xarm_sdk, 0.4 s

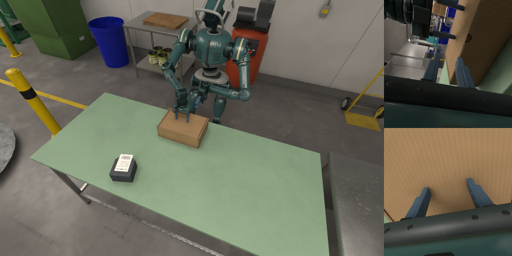R 586 -20 939, 6 0 -100, 0 -100 0, 70. L 435 32 965, 99 -1 -11, -11 -2 -99, 30. Base. Camera 1429 353 1857, -64 -23 -74, -36 93 2
right.set_servo_cartesian([585.9, -20.5, 938.8, 180.0, -3.2, 0.0])
right.set_gripper_position(538)
left.set_servo_cartesian([435.4, 31.6, 965.3, -96.1, -1.3, -90.2])
left.set_gripper_position(232)
base.move(0.0, 0.0, 0.0)

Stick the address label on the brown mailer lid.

right.set_servo_cartesian([587.0, -23.4, 968.7, 180.0, -4.8, 0.0])
left.set_servo_cartesian([435.5, 31.7, 965.3, -96.1, -1.3, -90.2])
base.move(0.1, 0.0, 0.0)
